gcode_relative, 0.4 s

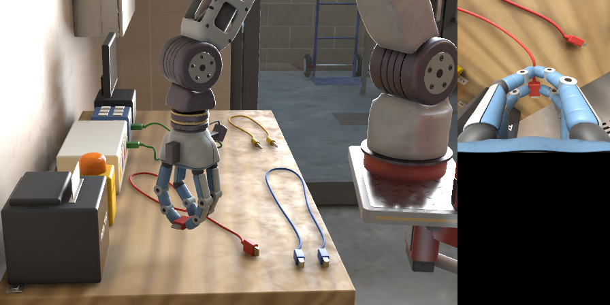R 678 287 69, 1 0 -100, -87 49 0, 0, tips 18 -3 146, 18 6 146, -18 16 145, -18 -14 145. Base. Camera 527 1322 536, 8 -94 -32, -100 -9 1

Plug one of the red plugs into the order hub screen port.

G91 G1 X-31.1 Y33.8 Z0.3 A0.0 B0.1 C3.0 S0.2
M100 (base) 15.3 2.2 -3.3
